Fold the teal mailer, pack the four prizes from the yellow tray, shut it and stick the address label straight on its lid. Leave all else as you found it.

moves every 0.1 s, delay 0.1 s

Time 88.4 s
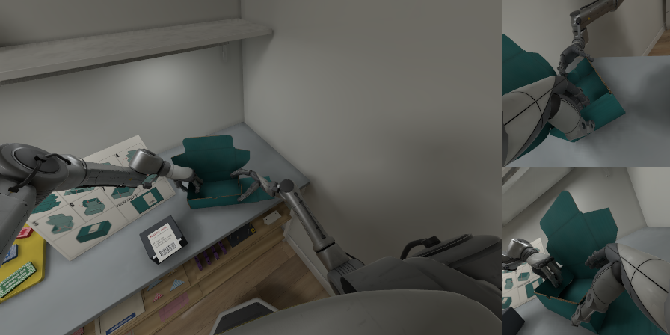C548 R485665370408535482473478594100t509491633i525607635m509607635r497613628e569648274 L435671369507600502402508484019t516467633i525431635m507431634r489455564e395568303 E481548

L500500501499499507500t500481494i499508498m499508498e503496503
L499499501499500507500t499481494m500509497
L498500501499500507500t499480494i499509498m500510497
L498500501498500507500t499479493i499510497m500511496e507496505
L498500501498500508500t499479492i498511496m499512495
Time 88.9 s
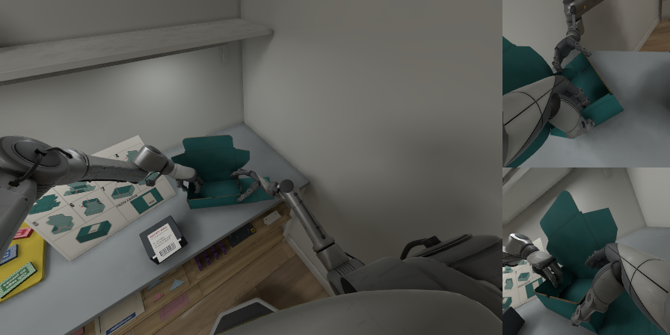C548 R484665370408535482473478594100t509491633i525607635m509607635r497613628e569648274 L434671369496600500401496484016t516464633i526432635m507431634r489455564e396565304 E481548

L498500501499500506500t499478492i498512496m499513495r500499499
R501511499 Lt499478491
Lt499477491m499514495
L497500500500499501500t499476490i498512496m499514494
L498500500t499476490i498513496m499515494r500500499
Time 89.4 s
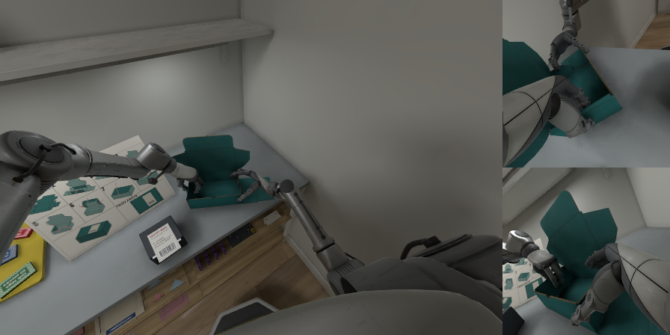C548 R484665369408535482473478594099t509492633i525607635m509607635r497613628e569648274 L434671369490600499402490484014t517462633i525433634m506432634r489454563e398563305 E481548

Lt499475489
Lt498474489i498514495m500516493
Lt498473488
Lt498473488i498515495m499517493r500500499
Lt498472487m498517492e497505498
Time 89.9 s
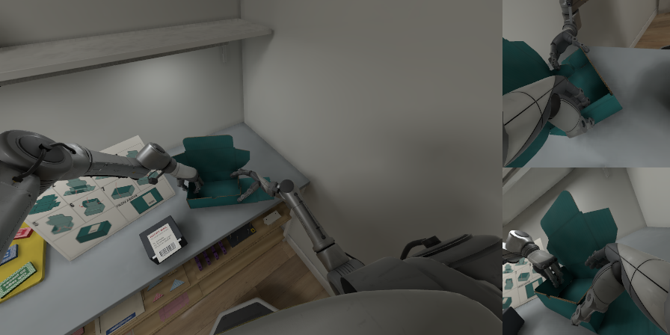C548 R485665369408535482473478594099t509492633i525607635m509607635r497613628e569648274 L434671369490599499402490484013t517462633i525433635m507432634r489454562e398563305 E481548

L498501499500500498500t498471486i498515494
L497503500500500496500t498470486i498515494m499517492
L497503500500500495500t498471486r499499499
L498503500501499496500t498471486e493513493
L498503500501499496500t497472487
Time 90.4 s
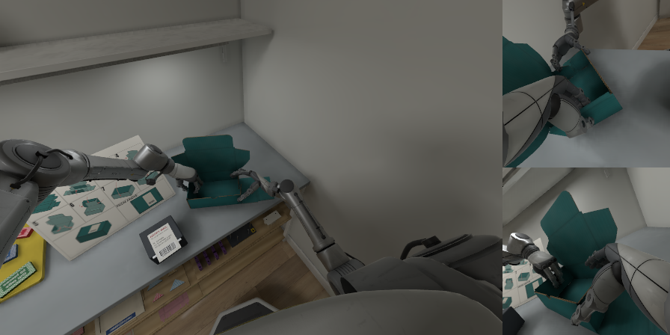C548 R485665370408535482473478594099t509492633i525607635m509607635r497613628e569648274 L434671369496600500401496484012t517461632i526434635m507433634r489454560e396567304 E481548

L498504500501499496500t497472487m499517492
L499504500500500498500t497473487
Lt496473487
Lt496473488
Lt496473488
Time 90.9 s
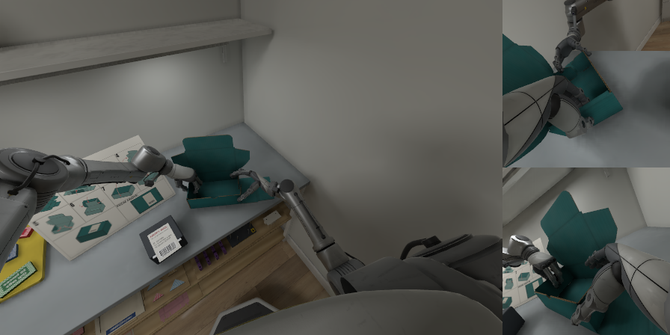C548 R485665370408535482473478594099t509492634i525607635m509607635r497613628e569648274 L433672370499600501401500484012t517461632i526433635m507433634r488453560e394570302 E481548

Lt496473488
Lt496473488
Lt494479491i498510496m499513494
Lt492486495i499507498m499510496
L500505500500500501500t491490496i499505498m499508496
L500507500499500503500t492492497i499506498m499507497
L500510500499500504500t493493498i499505499m500506498
Rt500502500 L500512500499499505500t493493498i500503499e505509501
L499513500499499505500t494493498i500502500m500504499
L498514499499500505500t494492498
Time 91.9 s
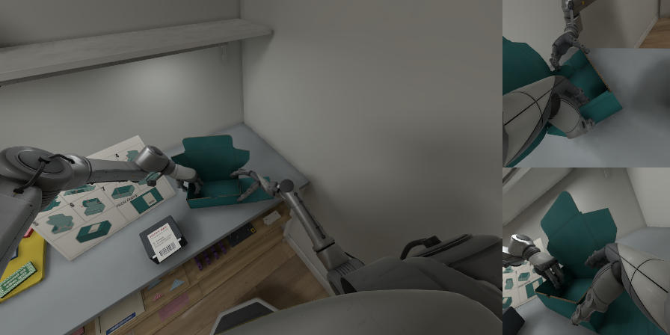C548 R484665370408535482473478594099t509492634i525607635m509607635r497613628e569648275 L434673370494600500401495484014t516464633i526434634m507434633r488453559e395571303 E481548

L498515499499500504500t500491498i499502500m499502500
Lt500491498
Lt500490497
Lt500491498
Lt500491498
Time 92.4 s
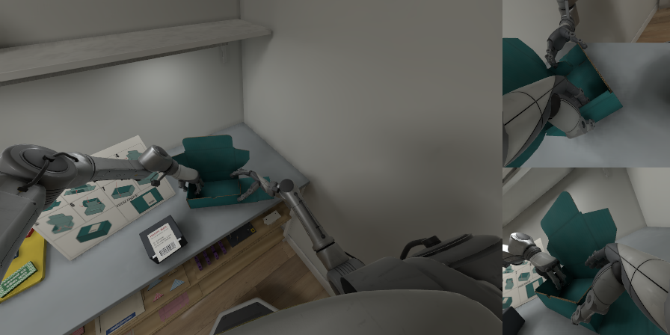C548 R484665370408535482473478594098t509493633i525607635m509608635r497613628e569648275 L434674371488599501402489484015t516465634i525434635m506434634r489454557e397570305 E481548

Lt500491498
L497511498t501483494i499506498m500506498r500500504
L497509498t503471487i498513495m500512495
L497507498t504465484i498515494m500515494
L497506498t504465484i498515494m499515494
L497505498t504465484r500500503
L498505498497499498500t504466483m499514493
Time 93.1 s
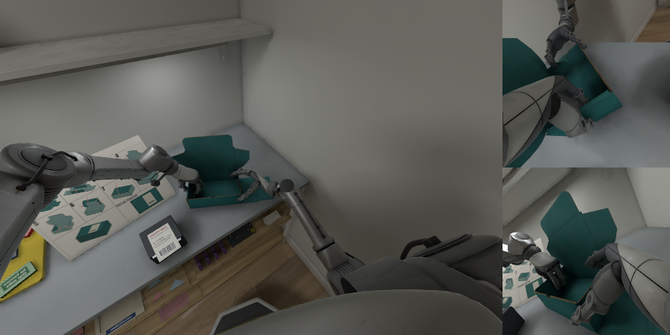C548 R484665370408535482473478594099t509493633i525607635m509607635r497613628e569648275 L434674370488599501402488484010t516463633i525437634m507436634r489454558e397569304 E481548

L498505498t504466484
Lt504466483
Lt504466483r500500502
Lt504466483
Lt504466483
Lt504466484
Lt504466484
L498504498t502480492i498507497m499508496r500500501
L498503498t500498500i500501500m500501500
L498501498t500501500i500499500m500499500
L498499498
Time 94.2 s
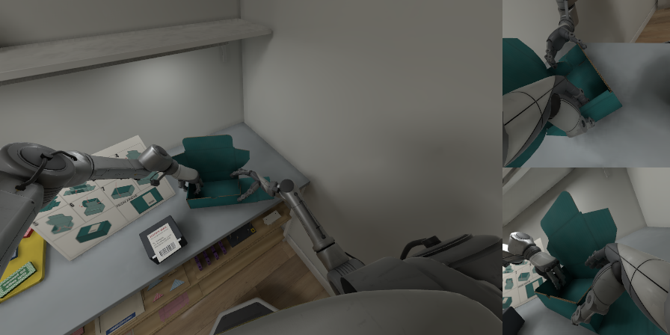C548 R484665370408535482473478594099t509492633i525607635m509607635r497613628e569648274 L434674370488599500402488484013t516464634i525436634m507435634r489453558e397569304 E481548

L498498498t500500499i500500499m500500499
L498497499t500500499i500500499m500500499
L499496499t500501500r500500499
L499495499m500502499
L499494500i500502500
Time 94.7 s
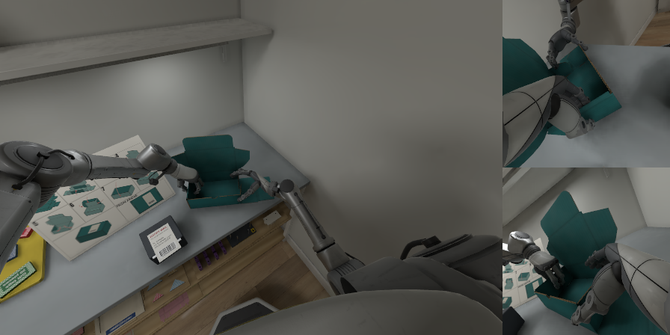C548 R485665369408535482473478594099t509492633i525607635m509607635r497613628e569648274 L434672369489599499402489484017t516465633i526433634m507431634r489453558e396567303 E481548

L499494500m500503499
L500496500i500503500
Li499503499m500503499
Lm500503499
L499500500t500499501i499497501m499498501r500503513
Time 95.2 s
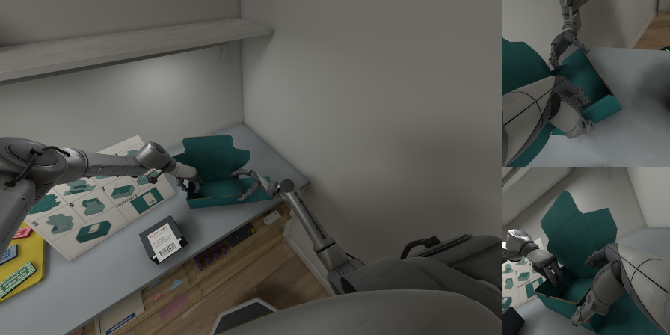C548 R485665369408535482473478594099t509492633i525607635m509607635r497613628e569648274 L434670369489599499402489484016t516466634i526433634m507432634r489453558e395566304 E481548

Lt500498501i500496501
L499501500t500497501
Lt501495500
Lt501495500i500499500
Lt501495500
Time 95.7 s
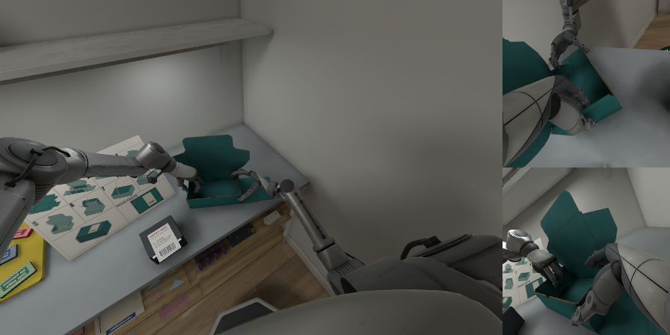C548 R485665369408535482473478594100t509492633i525607635m509607635r497613628e569648274 L433670369489599499402489484017t516463635i526430635m506430635r489456571e395566303 E481548

Lt501488496i499505499m500506498r500500499
Lt503474489i498512497m500513495r500500497
Lt505463480i498518494m499519491
Lt504465481r500500497
Lt504465482m499518492r500500497
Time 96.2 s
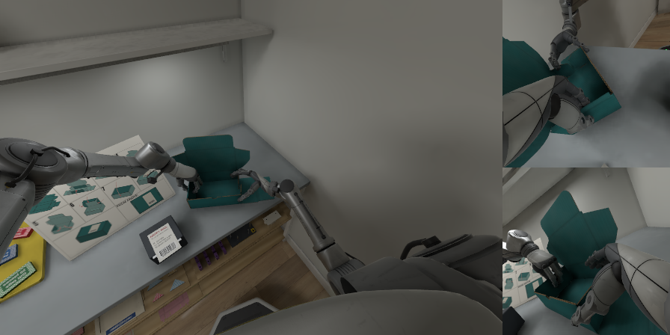C548 R485665369408535482473478594100t509491633i525607635m509607635r497613628e570648274 L433670369489599499402489484008t517457633i525434634m506433634r489456568e396566303 E481548

Lt504466482i497515494r500500497
Lt504466482r500499497
L503501501t504466482r500499497
Lt503466482r500499497
Lt503466482r500499497
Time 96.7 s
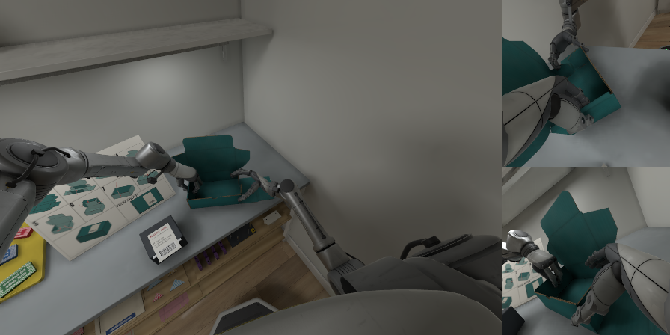C548 R485665370408535482473478594100t509491633i525607635m509607635r497613628e570648274 L433671369489599499402489484007t517458634i524434634m506434634r489455563e396566304 E481548

L502500501t503466482
Lt503466482r500499498
Lt503466482r500499499
Lt503466482
Lt503466482
Lt503466482
Lt503466482i499514495
R500510499 Lt501471486i499512496m499514493
R500507499 Lt500475489i499509497m500512495
R500505499 Lt500478491i499508498m500511496
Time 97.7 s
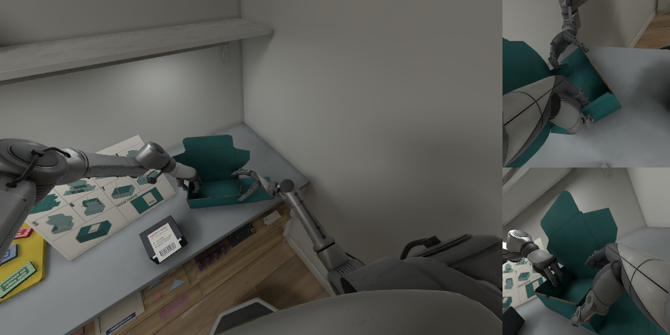C548 R485665369408535482473478594100t509491633i525607635m509607635r497613628e570648274 L433671369489599499402489484008t517458634i525434634m506433634r489453560e396566303 E481548

R500503499 Lt499480492i499506498m500509496
R499501499 L502502500t499482492
R499499499 L502505500t499482493i499505498m499508496
R499499499 L502507500500500501500t499483494m499507497
L502510500t499483494i500503499
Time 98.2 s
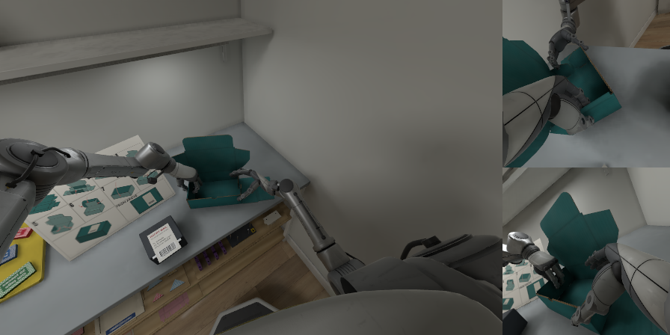C548 R484663369408535480473481594100t509492633i525607635m507608636r492609630e570648274 L433671369489599499402489484008t517459634i525435634m507435634r489453560e396566303 E481548

L501512500t499483494m500505499
L501512499t499483494i500502500m500504499
L501512499t499483494
L501514499t502483494i499503499m500505499
L501517498499500501500t502482494
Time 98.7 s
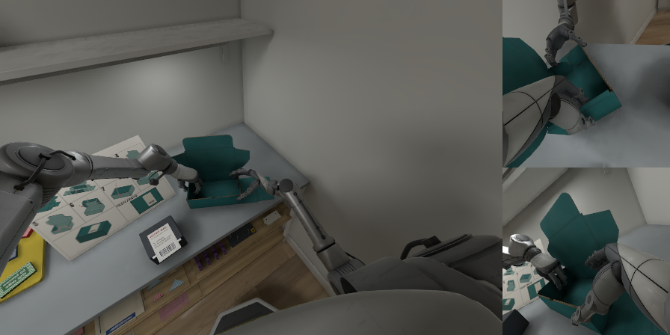C548 R484663369408534480473482595099t509492633i525607635m507608636r492608630e569648274 L433673370489599500402489484009t517461634i525435634m507435633r489453559e397569304 E481548

L500519498t502482494
L499520498498499500500t502481494
Lt502481493
Lt502480493
Lt502480493
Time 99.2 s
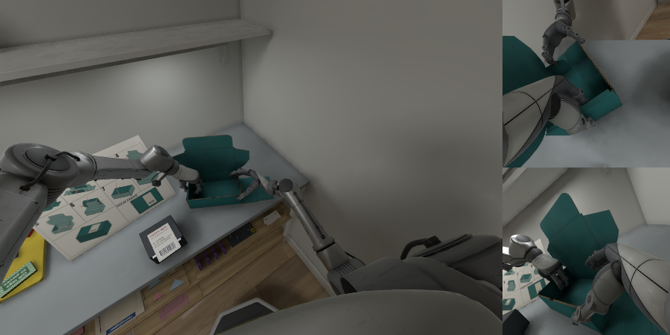C548 R484663370408534480473482595099t509493633i525607635m507608636r492608630e569648275 L433675371485599502402486484008t516463635i525438633m507439633r489454556e398570305 E481548

Lt502480493
Lt502478492i500501500m500501499
Lt502478492i500502500
L499516496496499498500t502477492
L499516496496499500500t502477492e505518498
L499517496496499502500t502478492e506517498
L499517496496499502500t502478492e508515500
L500517496496499502500t502478492e509515501
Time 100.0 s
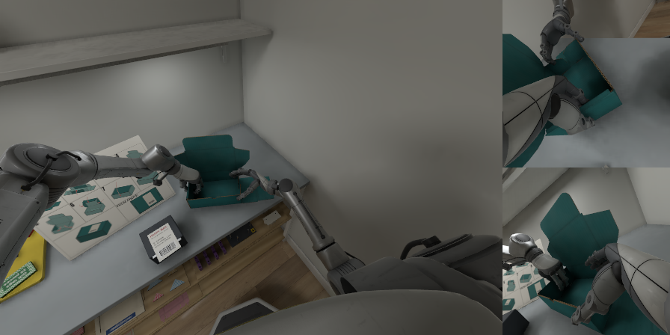C548 R484663370408534480473482595099t509493633i525607635m507608636r492608630e569648275 L433675371481598501403482484007t516462635i525439633m507439632r489454556e399570305 E481548

L500517496496499503500t502478492e509515501
L500517495495499503500t502478492e510515501
L500516495496499503500t502478492e509515502
L500515495496499502500t502478492
Lt502478492
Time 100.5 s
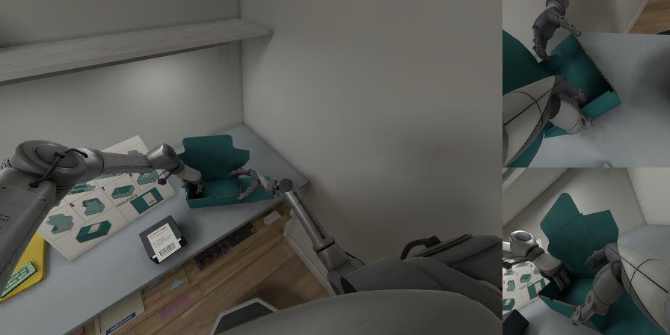C548 R484663369408534480473482595099t509492633i525607635m507608636r492608630e569648275 L433676371474596500405474484007t516462635i525439633m507438632r489454556e401569306 E481548

Lt502478492
Lt502478492
Lt502478492
Lt502478492
Lt502478492
Lt502478492
L499513496t502478492
L499512496497500497500t502478492
Lt502478492
R499500500 L498511496t502478492
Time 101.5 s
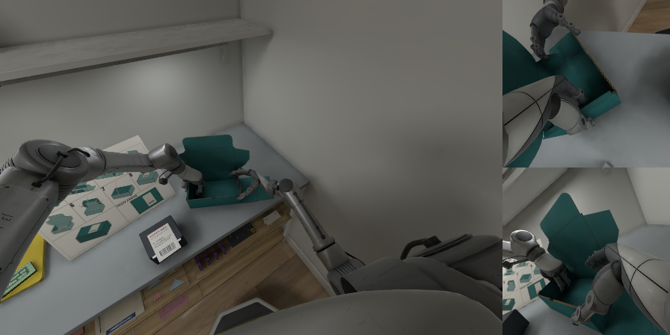C548 R484663369408534480473482595099t509492633i525607635m507608636r492608630e569648274 L433676371473596499405473485007t516462635i525439633m507439632r489454556e402570306 E481548

R500494500 L498511496498499498500t502478492
R499486500 L498510496498499497500t502478492
R499480500 Lt502478492
R499476500500499499500e499499502 Lt502479492
R499473499502499498500i500502500m500501500r500506500 Lt502480493
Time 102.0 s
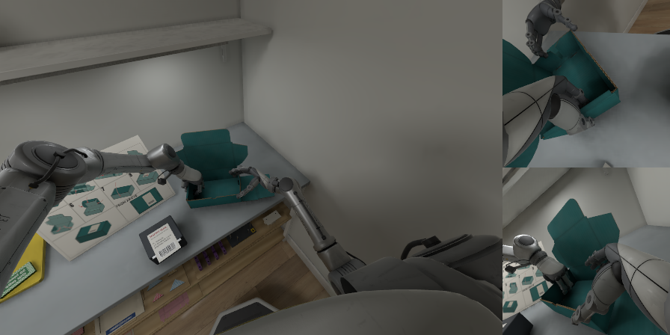C548 R484657369408534479473484595098t509493633i525607635m507608636r489603632e570648274 L433676370474597499404475485006t517461634i525438633m507438632r489454556e401570305 E481548

R497474498505498496500 Lt502480493
R497483497507497494500 Lt502480493
L500510496t502480493
R499499499 Lt502480493
Lt502480493
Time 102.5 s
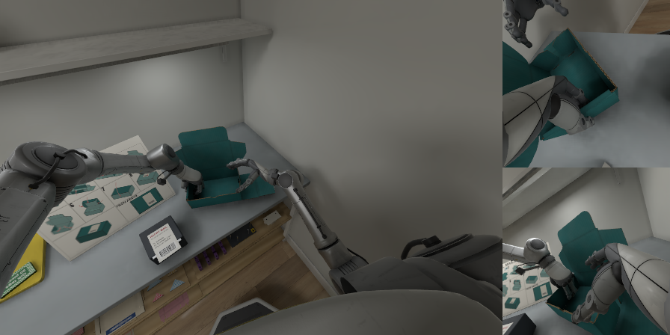C548 R483647368412542479468479593099t509494634i525609635m507608636r489609632e571647276 L433676370475597499404475485006t517460634i525438633m507438632r489454557e401570305 E481548

L500500500500500500500t502480493
Lt502480493
Lt502482493i499504498m499504498
Lt501483494
Lt501483493
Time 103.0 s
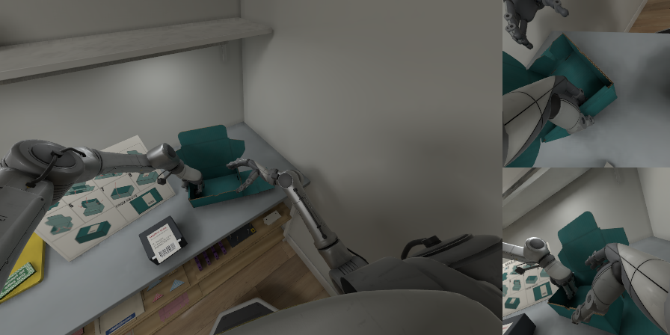C548 R483648367412542479468479593099t509494634i525609635m507608636r489609632e571647275 L434676370475597500404475485006t517458634i525436634m507437633r489453558e401569304 E481548

R500499499501500499500 L499503497t501483494
R499497497503499497500 L499508494497500499500t501483494
R497495495505498495500 L499512491496500498500t501483494
R496494495509496493500 L499512491t501483494m500504499
R494494494512495490500 L498510493498499499500t502481493i500503500m500503500
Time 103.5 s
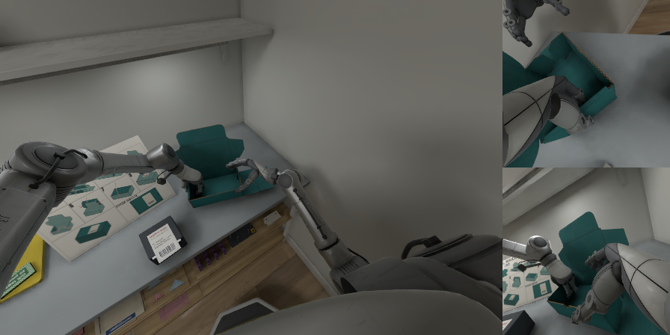C548 R483647366414546480466477591099t509494634i525609635m507608636r489609632e571647275 L433677370476597498404476485006t517459634i524436633m506438632r489453558e401570305 E481548

R493494493512495488500 L498508495t502481493
R494495493513495488500 Lt502482493
R493495493513494489500 Lt502482493i499505499
R493494492513494489500 Lt502482493m500504498
R493494492513495488500 Lt502482493
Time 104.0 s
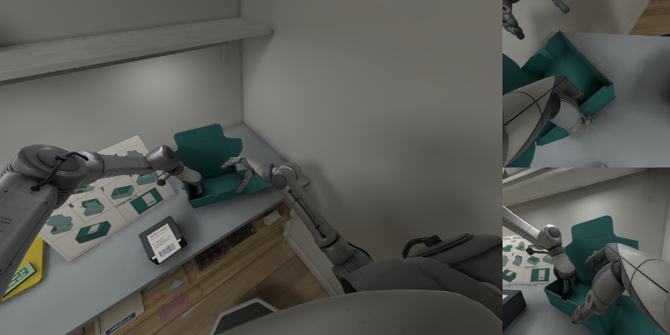C548 R481645364427566485452465580099t509494634i525609635m507608636r489609632e574645279 L433678369476597497404476485006t517458634i525436634m506437633r489453559e401571304 E481548

R493495492513495488500 L499506495499500500500t502482493i500505498
R493495491513494489500 Lt502483493
R493495491512494489500 Lt502483493
R493495491513494488500 Lt502483494
R493496492513495488500 Lt502483494
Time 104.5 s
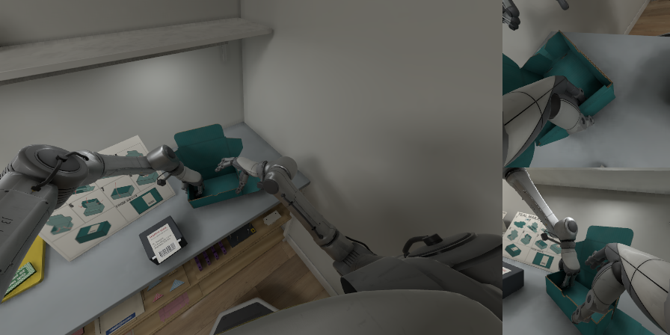C548 R478643360446584498435460564099t509494634i525609635m507608636r489609632e575644284 L433678369476597496404476485006t517458633i525436634m506437632r489453559e401571304 E481548

R493496491513495489500e495498508 Lt502483494
R492496491513494489500e495498508 Lt502482494
R492496490513494488500 Lt502482494
R494497491511495489500 Lt502483494
R496498495507497494500 Lt502483493
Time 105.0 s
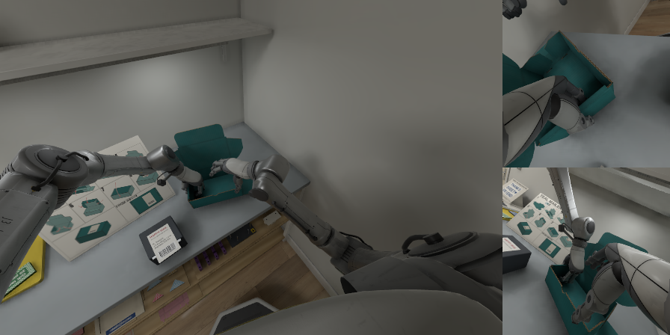C548 R475641356465592515420462547099t509494634i525609635m507608636r489609632e574643288 L433678369476597496404476485006t517458634i525436633m506437632r489453559e401571304 E481548

R498499498 Lt502483493
Lt502483494
Lt502483494
Ri500501500 Lt502483494
Rt501508502i501509497m500505500r500502500 Lt502483494
Rt507545503i502526488m499516498r499511497 Lt502483494
Rt514579491i503535479m499535491r497525492 Lt502483494
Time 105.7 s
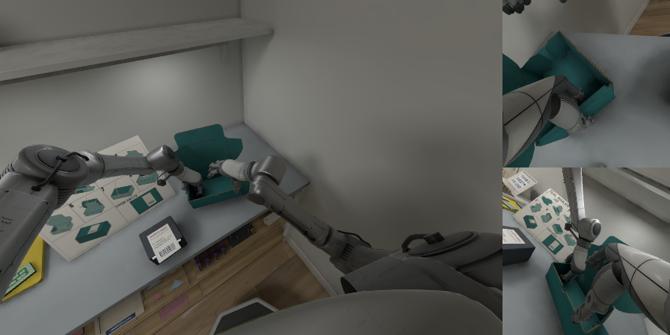C548 R475641355467593518418463544099t510495634i525611635m507610636r489609632e574642288 L433678369476597496404476485006t517459634i525436633m506437632r489453559e401571304 E481548

Rt519597466i503532476m498544482r494533485 Lt502483494
Rt514568466m498536479r493535477 Lt502483494
Rm499518487 Lt502483494
Ri500504496m500507493r498510490 Lt502483494
Rt500500498i496489511m500491507r500500499 Lt502483494
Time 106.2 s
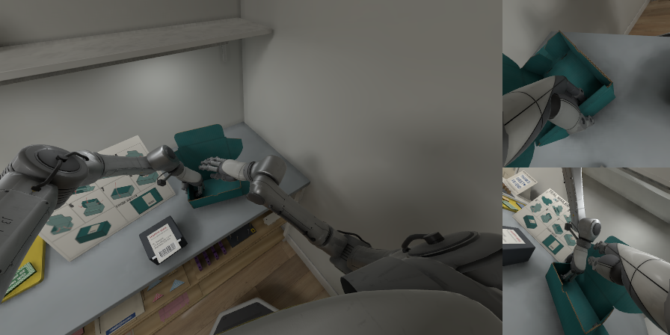C548 R475641355467593518418463544040t530601605i529652608m505662614r481655607e574642288 L433678369476597496404476485006t517459634i525436633m506437632r489453559e401571304 E481548

Rt497485500i490456528m499447523r501475517 Lt502483494
Rt495466494i490421529m500401502r505420518 Lt502483494
Rt493451485i495415514m502402460r507395479 Lt502483494
Rm503442449r507421450 Lt502483494
Rt498480486i502469495 Lt502483494
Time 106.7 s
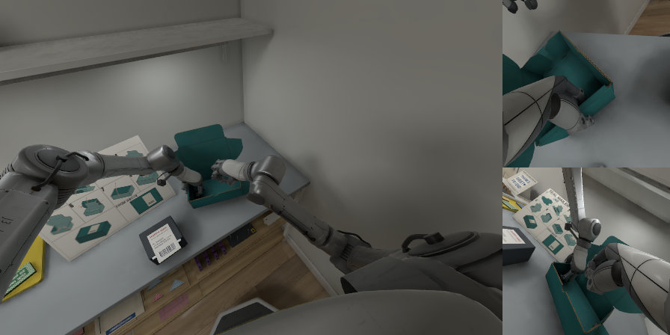C548 R475641355467593518418463544000t525570601i517582639m505563617r486574623e574642288 L433678369476597496404476485006t517459634i525436633m506437632r489453559e401571304 E481548

Rt500495495i501491498 Lt502483494
Rt500497498i500497499m500499494r500499493 Lt502483494
R496501499500501500500t500498499i500498499r500500495
R481506498502504503500t500498499i500498499m500500497r500500496 L499505496499500501500
R466511496504507505500 L499505497498500503500
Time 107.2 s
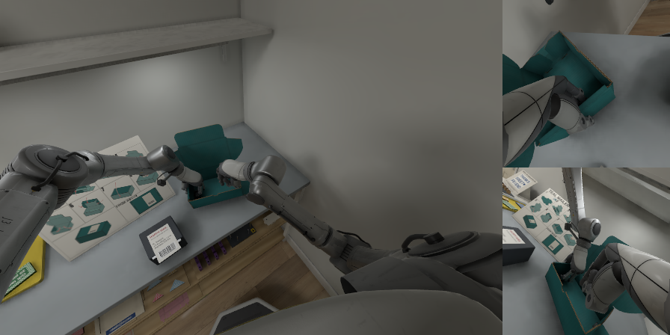C548 R473642355467592519419462545000t523549587i519551634m507547580r489543573e570644286 L433678369476597496404476485006t517459634i525436633m506437632r489453559e401571304 E481548

R459514495505509506500i500501501e464512478 L499505497498500504500e508508502
R458515495505510506500e470508483 L499505497498500504500e506509500
R459515495505510507500e471505484 L499505497498500504500e506508500
R463513495505509507500e472504484 L499505497499500503500
R476508496 L498505496499500502500
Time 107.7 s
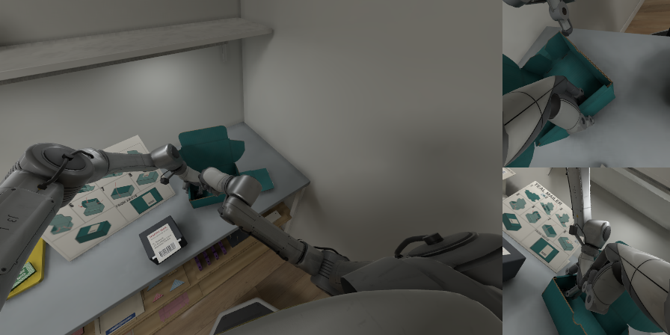C548 R454648355462587530431451553000t523548587i519552635m507547580r489543572e557648278 L434678369470595494406470486006t517459634i525436633m506437632r489453560e404571306 E481548

hold
L499505497
hold
R497502500e499498504
R483514503500499500500e497495516
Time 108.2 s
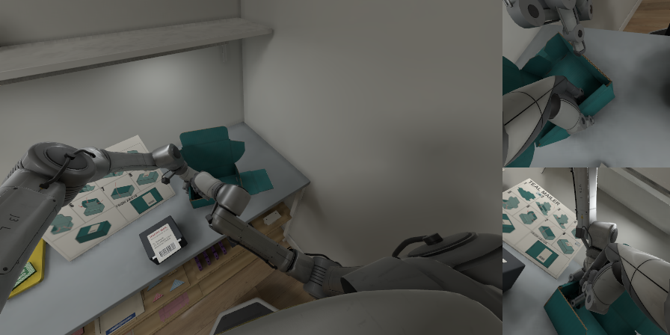C548 R448650354460585534435447555000t523548587i519552635m507547580r489543572e552648275 L434678369468595494406468486006t517458634i525436633m506437632r489453560e405571306 E481548

R473524506e494493524
R479522506500499500500e493496516
R489515503e494499505
R497509500
R500507499
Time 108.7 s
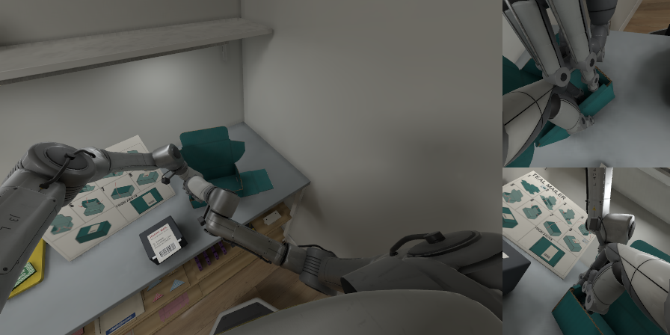C548 R439660356460585534434447554000t523548587i519552635m507547580r489543572e549647281 L434678369469595494406468486006t517458634i525436633m506437632r489453560e405571306 E481548

R500507500
R500507500
R500509499
R500512500 Lt502484494i499506498m500504499
R500515501i500498499
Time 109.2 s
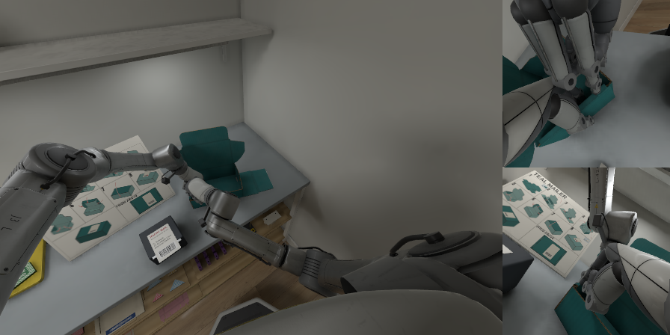C548 R439661356459584534435447553000t523548587i519553635m507547580r489543572e549647280 L433678369468595494406468486006t517458634i525436633m506437632r489453560e404572306 E481548

R500517501
R499517501i500497499
Ri499500500
Ri500499500
Ri500496499
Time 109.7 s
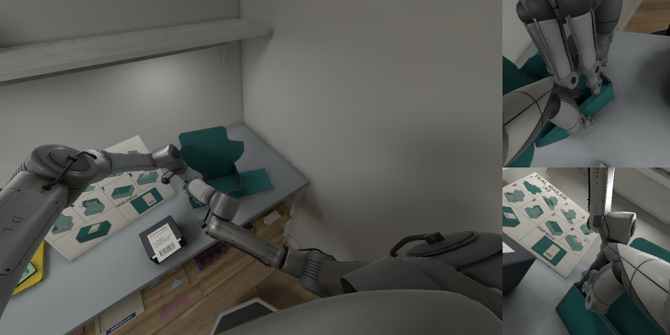C548 R439662356458584535435445553000t523548587i518555635m507547580r489543572e548647280 L433678369469595494406468486006t517459634i525436633m506437633r489453560e404573307 E481548

hold
R499518502i501494498
R499520502i501493498
R499522502
R499523503i501492497
